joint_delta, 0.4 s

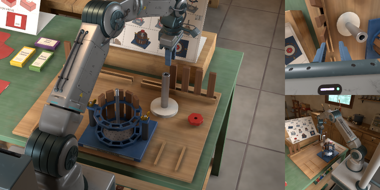R joints 3 49 -18 67 15 67 -106, 684 -137 190, 0 0 -100, -100 9 0, 32. Torso joints 545. Base. Camera -614 -482 1186, 71 25 -66, 33 -94 1

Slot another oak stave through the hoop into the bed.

R523556520415496520460500 B500500500
